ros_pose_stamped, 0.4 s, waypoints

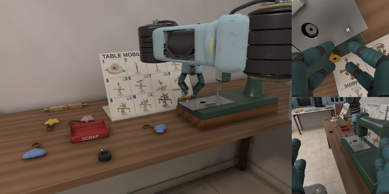R 369 -337 265, 19 98 -7, 98 -20 -9, 112, tips 19 -66 131, 19 66 131, -19 66 131, -19 -66 131. L 574 68 118, 16 -8 -98, 50 87 1, 18, tips 19 18 131, 19 -16 130, -19 -16 130, -19 16 130. Camera -162 516 370, 90 -31 -31, -33 -94 -2
right_pose: {position: {x: 0.3687, y: -0.3368, z: 0.2650}, orientation: {x: -0.584, y: -0.440, z: -0.507, w: 0.457}}
right_gripper: {position: 0.1117}
right_thumb: {thumb_x: 0.0186, thumb_y: -0.0658, thumb_z: 0.1312}
right_index: {index_x: 0.0186, index_y: 0.0657, index_z: 0.1312}
right_middle: {middle_x: -0.0186, middle_y: 0.0657, middle_z: 0.1312}
right_ring: {ring_x: -0.0186, ring_y: -0.0657, ring_z: 0.1312}
left_pose: {position: {x: 0.5740, y: 0.0677, z: 0.1180}, orientation: {x: 0.259, y: 0.962, z: -0.019, w: 0.087}}
left_gripper: {position: 0.0182}
left_thumb: {thumb_x: 0.0188, thumb_y: 0.0182, thumb_z: 0.1306}
left_index: {index_x: 0.0186, index_y: -0.0162, index_z: 0.1301}
left_middle: {middle_x: -0.0186, middle_y: -0.0156, middle_z: 0.1299}
left_ring: {ring_x: -0.0186, ring_y: 0.0161, ring_z: 0.1297}

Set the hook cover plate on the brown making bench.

right_pose: {position: {x: 0.3685, y: -0.3368, z: 0.2652}, orientation: {x: -0.584, y: -0.440, z: -0.507, w: 0.456}}
left_pose: {position: {x: 0.5088, y: 0.0379, z: 0.1224}, orientation: {x: 0.596, y: 0.803, z: -0.012, w: 0.016}}
left_gripper: {position: 0.0208}
left_thumb: {thumb_x: 0.0188, thumb_y: 0.0192, thumb_z: 0.1305}
left_index: {index_x: 0.0186, index_y: -0.0182, index_z: 0.1311}
left_middle: {middle_x: -0.0186, middle_y: -0.0176, middle_z: 0.1309}
left_ring: {ring_x: -0.0186, ring_y: 0.0191, ring_z: 0.1307}
